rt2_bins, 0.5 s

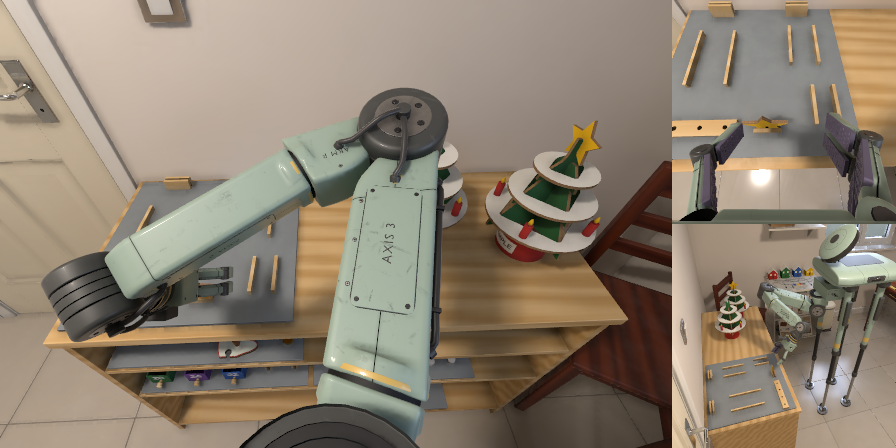R 575 227 116, 61 -2 -79, -3 -100 0, 98. Base. Head -3 46. Camera 237 -4 595, 70 -3 -72, -5 -100 0

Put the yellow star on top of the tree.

0 107 149 117 128 125 130 47 128 128 128 128 128
